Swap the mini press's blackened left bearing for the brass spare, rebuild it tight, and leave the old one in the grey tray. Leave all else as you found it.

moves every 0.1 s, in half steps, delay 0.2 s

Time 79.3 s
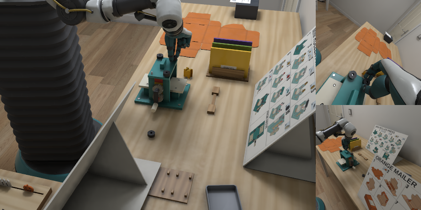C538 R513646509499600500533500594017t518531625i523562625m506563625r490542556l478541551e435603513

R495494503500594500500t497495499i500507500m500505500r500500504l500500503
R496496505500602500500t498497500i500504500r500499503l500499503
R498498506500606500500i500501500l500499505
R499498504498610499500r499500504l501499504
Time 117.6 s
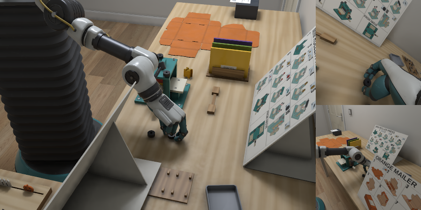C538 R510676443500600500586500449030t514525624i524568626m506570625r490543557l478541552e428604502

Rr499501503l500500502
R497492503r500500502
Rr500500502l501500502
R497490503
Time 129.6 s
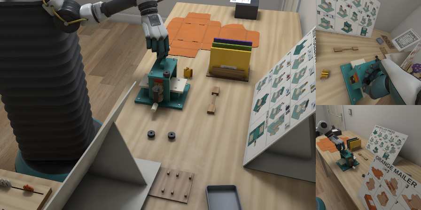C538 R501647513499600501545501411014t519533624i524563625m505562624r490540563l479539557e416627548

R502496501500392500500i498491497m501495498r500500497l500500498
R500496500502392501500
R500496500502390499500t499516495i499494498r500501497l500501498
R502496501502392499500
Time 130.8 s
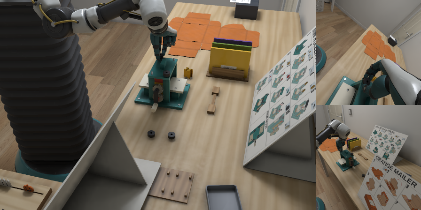C538 R501647513500600499514501599015t516532624i524561625m506563624r490543556l478542551e429610512

R501490504500560500500t499496500i500504500m500505500r500499500
R497492503501596498500i500504500m500505500
R495496503501608498500m500502500
R497496503500610500500t500498500i500502500r500500502l500499501
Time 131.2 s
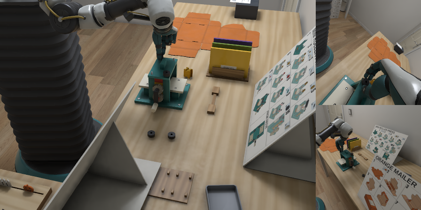C538 R502646513499600499532501595023t515528624i524565625m506567624r490541556l478542551e420615509

R499496504500612500500t500498500l500498502
R501498504501612498500t500498500i500502500m500501500r500501504l501498505
R501498504498608499500t500498500m500501501r500500504l501499504
R499498502498606499500
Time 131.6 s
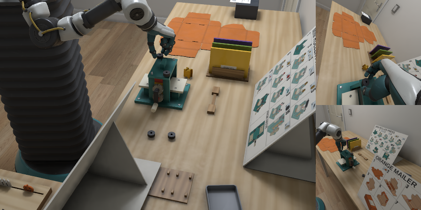C538 R501645513499600500591501541026t515526624i524567625m506568624r490541558l478540552e407626515

R499498502498606499500r500500502l500500502
R498498501498608501500i500501500m500501500r500500502
R499498504499608504500r500500502l500500502
R499498504499612502500t500505500i500497501m500495500r500499504l500500503
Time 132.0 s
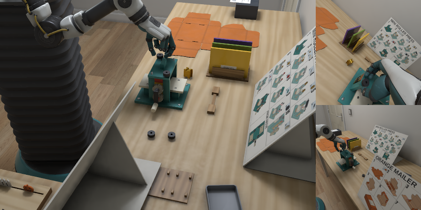C538 R502645513501600502593500463029t515525624i524568625m506569625r490541562l479539556e408631536

R499498504498612501500m500495500r500499503
R498498501497612503500i500496500m500495500
R498500501499612504500t500504500i500494500m499501500
R498498501499598502500i500494500
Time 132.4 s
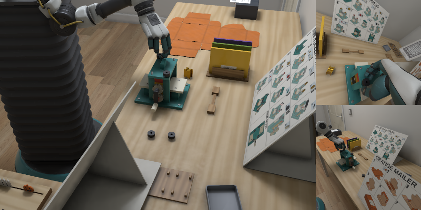C538 R502645513501600501535501406022t515529624i524566626m507565625r490540566l478539559e420624549

R498498501499562502500t500499500i500494500
R497502503499510502500t500501500i500498500m500499500
R497502503499450502500t501509498i499496499m500495499r500500499l501500499
R497500503500408500500t502516495i498493497m500492497r500500497l501500497
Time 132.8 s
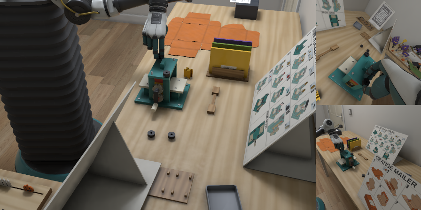C538 R502646513501600500479501402019t515529624i524561626m506566625r490540566l478539559e429617549

R495496503500390500500t502518494i498491496m500492497
R496496501500388500500t500517494r500500497
R498496499500388500500i498488496m500493497r500500497l501500498
R501498502500386500500t494516495i498486496m501496498l501501498
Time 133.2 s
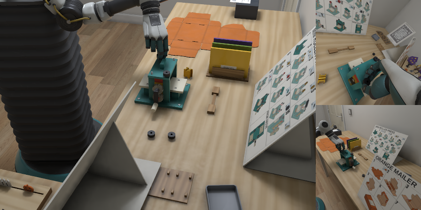C538 R501646513500600501544501410014t519533624i524562626m505561624r490540563l479539557e415627547

R499496502501388498500i498487496m500493498r500500497l500500498
R499496502502390499500t497517494i498489496r500500497l500500498
R500496500502392501500t499518494i498491497l500500498
R498496499500390500500i499492497m500493497r500501497l500501498
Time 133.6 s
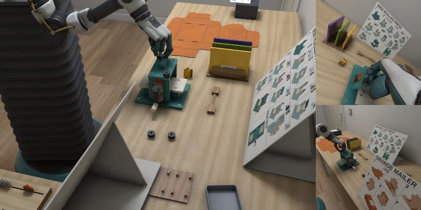C538 R502647513499600500596501470015t515532624i524560625m506563625r490540560l479540554e407630530

R500496500501390498500
R500496500502388499500
R500496500502386501500r499501499l500501499
R502496501502388501500
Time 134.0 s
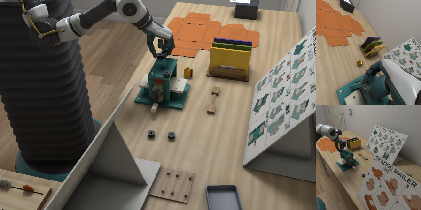C538 R501647513499600499587501549014t515531624i524559625m507562625r490541557l479541552e410623511

R501496502502390501500
R501496502502396499500t499515496i498493498m499494498r500501499
R501492502502428499500t500506498i499497499m500498499r500501500
R501490504502466501500t500499500i500501500m500501500r500499500
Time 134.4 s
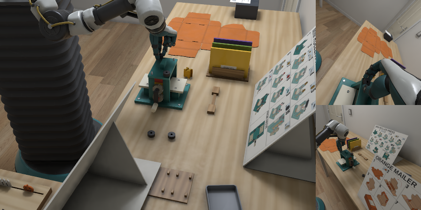C538 R501647513499600498524502597015t515532624i524560625m507563625r490542556l478542551e427611511

R501490504t500497500i500503500m500503500r500499500
Rt499496500i500505500m500505500
Rt498494500i500509500m500506501r500499502l500500502
Ri500506500r500499506l500499504
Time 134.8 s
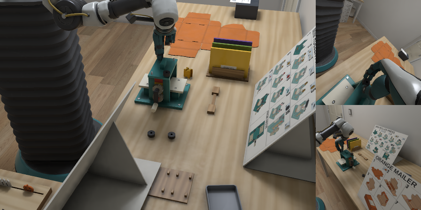C538 R502646513500600500500500600020t516528625i524562625m506565625r490541556l478542551e431608513

Rt499498500m500502500r500499505l501497504
R498496501500504500500l501498505
R498496501500540500500r500500502l500500503
R498498501498580499500r500500502l500500503
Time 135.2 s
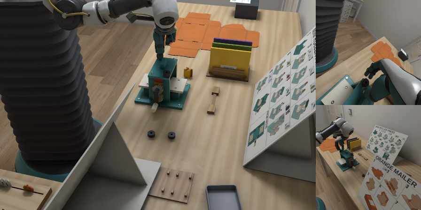C538 R502646513500600500500500600030t515524624i524569625m506569625r490540561l479539555e431608513

R496498501500602500500r500500502
R496496501501610498500r500500502
R497496503501612498500r500500502l501500501
R500496506500612500500
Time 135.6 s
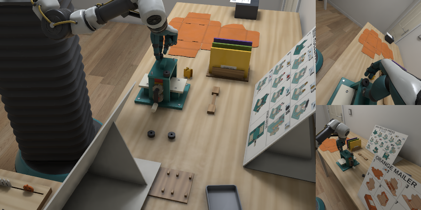C538 R502646513499600499548501588030t515524624i524569625m506570625r490540564l478539559e419616509

R501498504498610499500
R499498502498608499500
R499498502498608499500
R499498502498606499500
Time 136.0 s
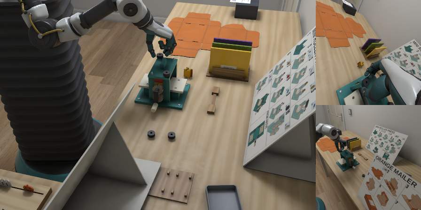C538 R501646513499600501599501514030t515524624i524569625m506570625r490540565l479539560e406629522

R499498502498608501500
R499498502497612503500t500502500i499498500m500499500
R499496504497612503500t500505500i499495500m500495500
R499496504498612501500t500505500i500495500
